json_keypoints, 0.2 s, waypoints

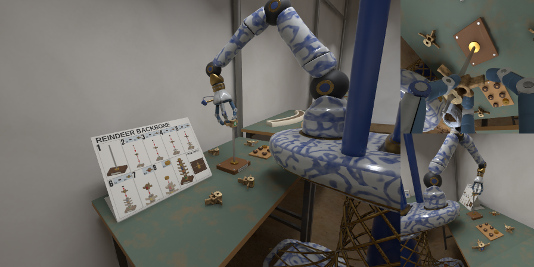R 420 127 995, -27 -5 -96, 56 -82 -11, 36, tips 0 -19 147, 34 19 147, -16 11 148. Base. Camera -177 741 1168, 78 -57 -26, -61 -79 -8
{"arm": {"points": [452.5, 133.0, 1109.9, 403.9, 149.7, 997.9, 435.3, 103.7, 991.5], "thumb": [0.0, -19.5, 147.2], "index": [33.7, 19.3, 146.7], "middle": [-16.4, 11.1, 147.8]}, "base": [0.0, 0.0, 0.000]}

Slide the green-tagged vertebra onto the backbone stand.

{"arm": {"points": [451.7, 132.4, 1018.3, 407.8, 144.3, 905.3, 431.3, 109.9, 900.3], "thumb": [0.0, -9.1, 142.7], "index": [34.3, 20.0, 146.9], "middle": [-6.5, -2.8, 141.0]}, "base": [-0.1, 0.1, 0.000]}
